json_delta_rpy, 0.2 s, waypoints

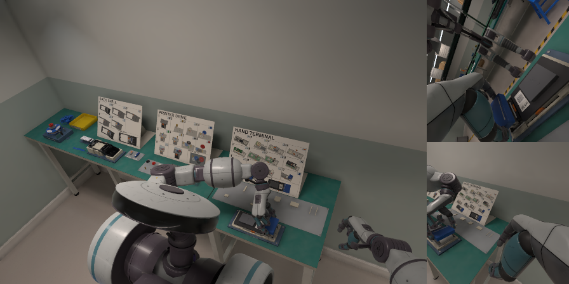R 554 -377 176, 2 40 -92, 95 26 14, 29, tips 22 24 153, 22 92 155, 8 55 93. L 564 -76 79, 0 -48 -88, 100 1 0, 49, tips 22 -12 153, 22 -106 155, 9 -56 79. Base. Camera -170 -356 1259, 63 44 -64, 47 -87 -13

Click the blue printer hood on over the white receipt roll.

{"right": {"position": {"x": -0.4, "y": 0.4, "z": -0.6}, "thumb": {"thumb_x": -0.1, "thumb_y": 0.2, "thumb_z": 0.0}, "index": {"index_x": -0.1, "index_y": -0.2, "index_z": 0.0}, "middle": {"middle_x": -0.1, "middle_y": 0.1, "middle_z": 0.2}}, "left": {"position": {"x": -0.8, "y": 0.0, "z": -3.9}, "rotation": {"roll": 0.3, "pitch": 0.0, "yaw": 0.1}, "grip": 0.28, "thumb": {"thumb_x": 3.0, "thumb_y": -26.0, "thumb_z": -3.0}, "index": {"index_x": 1.0, "index_y": 26.0, "index_z": -3.0}, "middle": {"middle_x": 0.0, "middle_y": 0.8, "middle_z": 0.6}}, "base": {"forward": -0.1, "left": 0.1, "turn_left": 0.0}}
